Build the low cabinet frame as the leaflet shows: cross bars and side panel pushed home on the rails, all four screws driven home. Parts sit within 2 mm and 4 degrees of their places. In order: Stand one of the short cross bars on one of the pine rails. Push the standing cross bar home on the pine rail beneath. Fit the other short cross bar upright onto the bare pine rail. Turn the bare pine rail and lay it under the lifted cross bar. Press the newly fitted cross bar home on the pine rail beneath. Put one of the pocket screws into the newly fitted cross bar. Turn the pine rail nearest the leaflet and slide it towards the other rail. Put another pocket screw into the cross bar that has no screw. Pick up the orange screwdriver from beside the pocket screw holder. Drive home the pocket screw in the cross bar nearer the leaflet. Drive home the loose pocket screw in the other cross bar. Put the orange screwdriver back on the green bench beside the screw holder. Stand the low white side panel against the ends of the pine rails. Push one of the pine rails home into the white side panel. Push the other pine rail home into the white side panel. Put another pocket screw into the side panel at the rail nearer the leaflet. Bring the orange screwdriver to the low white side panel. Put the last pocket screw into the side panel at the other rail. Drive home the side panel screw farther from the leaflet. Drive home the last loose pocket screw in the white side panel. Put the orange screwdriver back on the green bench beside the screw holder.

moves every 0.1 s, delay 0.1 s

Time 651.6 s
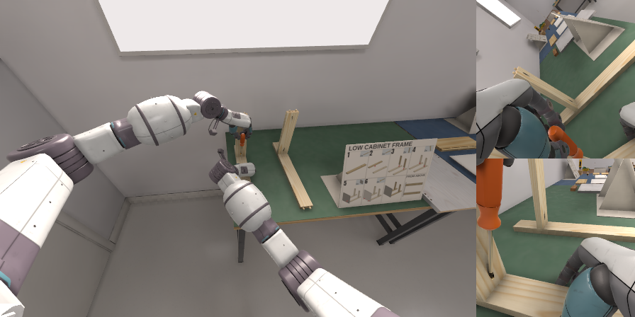C546 R506677400493583555599501512034t521520653i521594654m509556579e547649273 L503628413505594535402512483007t528454652i536418657m508435652e386577322 E502546

L500507503499515506500t504476490i494528489m500507495
L500507504499521508500
L501506505498529511500
L502506505498535513500t505476490m500499501
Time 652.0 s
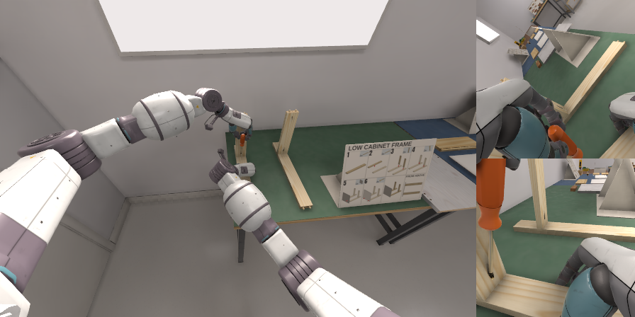C546 R506677400493583555599501512034t522520653i521594654m509556579e547649274 L503628414506594533400504506004t527453652i536418656m508440648e390576326 E502546

L503506505498540515500
L503506505498541516500
L503506505498541516500t497476490i495524492m500502499
Rt501530494 L503506504498541516500
